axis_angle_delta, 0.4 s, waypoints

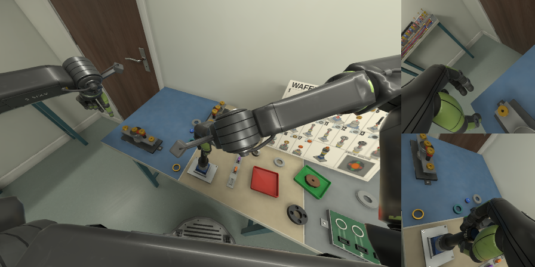R 338 24 173, -1 0 -100, 89 46 -1, 16, tips 14 32 124, 24 60 125, 7 67 125, -10 41 65, -21 39 58. L 482 439 174, 0 0 -100, -51 -86 0, 41, tips 15 -19 124, 24 -74 125, 6 -75 125, -10 -40 66, -22 -39 60. Base. Head 6 50. Camera 99 9 544, 63 6 -77, 10 -99 0

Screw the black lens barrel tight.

right position: 0.2 0.0 0.0; rotation: -0.01 -0.01 -1.00 46.0; gripper: 0.0; thumb: 0.3 1.6 -0.6; index: -0.1 -0.6 -0.2; middle: -0.1 -0.9 -0.3; ring: 0.0 0.0 -0.4; little: 0.1 0.0 -0.4
left position: 0.0 0.0 0.0; gripper: 4.1; thumb: 0.0 0.0 0.0; index: 0.0 -0.1 0.0; middle: 0.0 -0.1 0.1; ring: 0.0 0.0 0.0; little: 0.0 -0.1 -0.1
base: 0.0 0.0 0.0
